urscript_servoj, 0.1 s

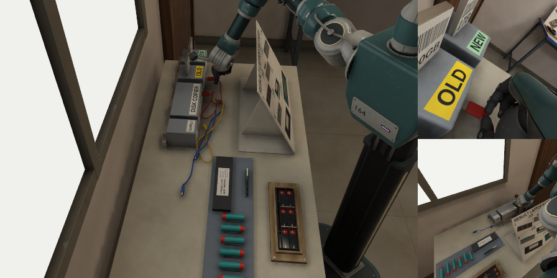R joints 46 105 -111 95 -128 53 -26, 78 -677 32, 1 -9 -100, -66 -75 6, 0, tips 17 35 107, 19 52 108, 7 44 65, -10 42 58, -22 41 52. Torso joints 742. Base. Camera 825 388 1012, -39 -58 -71, -83 55 1
servoj([0.8049, 1.8352, -1.9371, 1.6631, -2.2398, 0.9336, -0.4579])
rq_move(255)
set_thumb([0.017, 0.035, 0.107])
set_index([0.019, 0.052, 0.108])
set_middle([0.007, 0.044, 0.065])
set_ring([-0.010, 0.042, 0.058])
set_little([-0.022, 0.041, 0.052])
set_torso([0.742])
set_base([0.000, 0.000, 0.0000])

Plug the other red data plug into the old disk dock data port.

servoj([0.8059, 1.8293, -1.9337, 1.6554, -2.2394, 0.9363, -0.4576])
set_thumb([0.018, 0.039, 0.105])
set_index([0.020, 0.048, 0.106])
set_middle([0.007, 0.044, 0.064])
set_ring([-0.010, 0.043, 0.058])
set_little([-0.021, 0.041, 0.052])
set_base([0.000, 0.000, -0.0001])
